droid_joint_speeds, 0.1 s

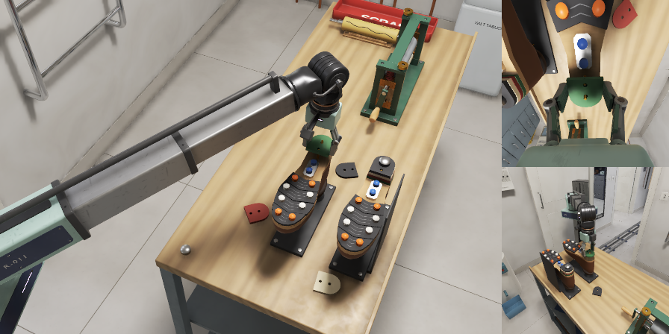R joints -37 99 228 228 0 -99 -34, 771 549 210, 1 0 -100, -95 32 -1, 58. Torso joints 623. Base. Camera 740 -410 1210, -10 65 -75, 99 13 -1

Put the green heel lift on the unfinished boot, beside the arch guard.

[0.00, -0.03, -0.002, -0.002, 0.00, 0.03, 0.00, 0.49, 0.000, 0.000, 0.000, 0.00]
